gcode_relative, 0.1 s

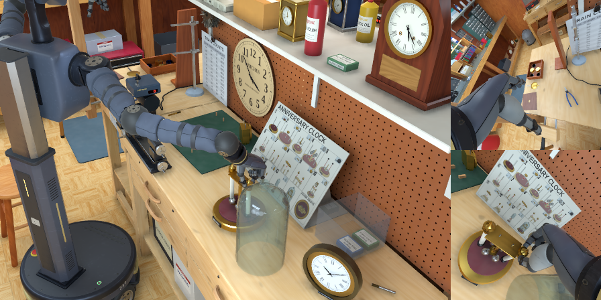R 35 -852 177, 0 0 -100, 91 -41 1, 9, tips 15 29 124, 15 63 125, 7 44 72, -10 40 64, -21 39 57. L 541 175 456, 0 0 -100, -100 0 0, 96, tips 15 12 123, 21 -106 124, 4 -106 125, -13 -107 122, -28 -104 102. Base. Camera -1114 -1381 1111, 74 40 -54, 48 -88 0

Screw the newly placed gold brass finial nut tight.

T1 G91 G1 X0.0 Y-0.4 Z0.2 A0.0 B0.0 C-7.2 S0.0
T1 M100 (middle) 0.0 0.0 -0.9
T1 M100 (ring) 0.0 0.0 -1.2
